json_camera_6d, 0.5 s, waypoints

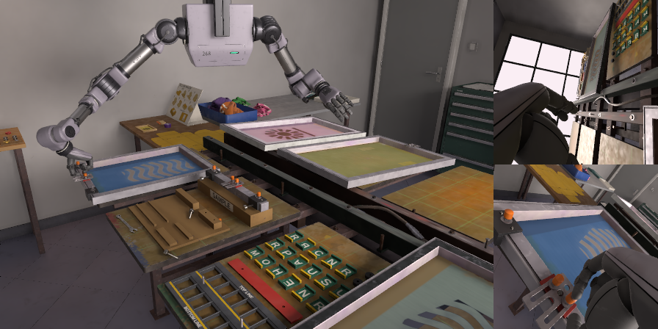R -669 43 1570, 1 93 37, 59 -30 75, 7, tips 15 30 109, 22 61 109, 5 43 74, -11 40 66, -27 37 59. L 378 -186 1529, 62 79 1, 13 -11 99, 96, tips 15 12 123, 26 -105 124, 5 -106 125, -16 -106 122, -40 -102 103. Base. Camera 668, 0 -93 -36
{"right": {"position": [-0.669, 0.043, 1.570], "rotation": [-0.809, -0.211, 0.549, 0.588, -0.301, 0.751], "gripper": 0.007, "thumb": [0.015, 0.030, 0.109], "index": [0.022, 0.061, 0.109], "middle": [0.005, 0.043, 0.074], "ring": [-0.011, 0.040, 0.066], "little": [-0.027, 0.037, 0.059]}, "left": {"position": [0.378, -0.186, 1.529], "rotation": [-0.775, 0.608, 0.170, 0.128, -0.111, 0.985], "gripper": 0.096, "thumb": [0.015, 0.012, 0.123], "index": [0.026, -0.105, 0.124], "middle": [0.005, -0.106, 0.125], "ring": [-0.016, -0.106, 0.122], "little": [-0.040, -0.102, 0.103]}, "base": [0.000, 0.000, 0.000]}

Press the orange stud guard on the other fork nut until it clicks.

{"right": {"position": [-0.666, 0.048, 1.575], "rotation": [-0.814, -0.196, 0.546, 0.580, -0.306, 0.755], "gripper": 0.007, "thumb": [0.015, 0.030, 0.108], "index": [0.022, 0.063, 0.110], "middle": [0.005, 0.043, 0.074], "ring": [-0.011, 0.040, 0.066], "little": [-0.027, 0.038, 0.059]}, "left": {"position": [0.378, -0.186, 1.529], "rotation": [-0.775, 0.608, 0.170, 0.128, -0.111, 0.985], "gripper": 0.096, "thumb": [0.015, 0.012, 0.123], "index": [0.026, -0.105, 0.124], "middle": [0.005, -0.106, 0.125], "ring": [-0.016, -0.106, 0.122], "little": [-0.040, -0.102, 0.103]}, "base": [0.000, 0.000, 0.000]}
